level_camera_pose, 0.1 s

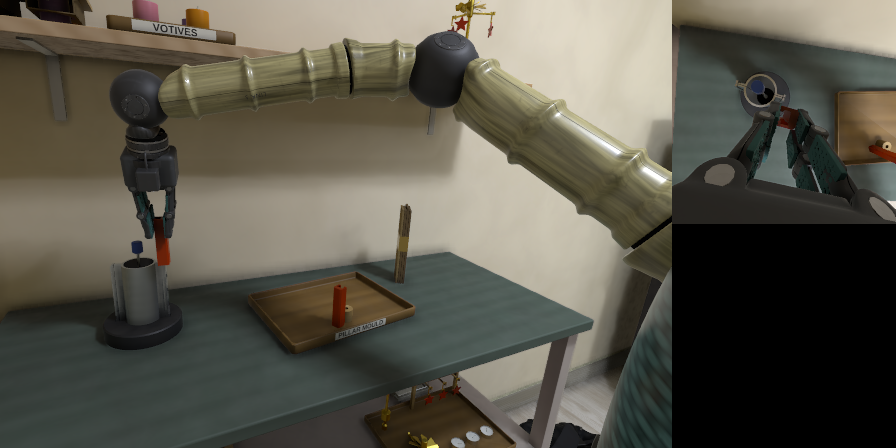R -323 207 683, -8 95 29, 96 0 27, 20. Base. Camera 453, 1 27 96, 100 -5 0
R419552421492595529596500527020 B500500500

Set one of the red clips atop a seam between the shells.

R419552423492595529596500527009
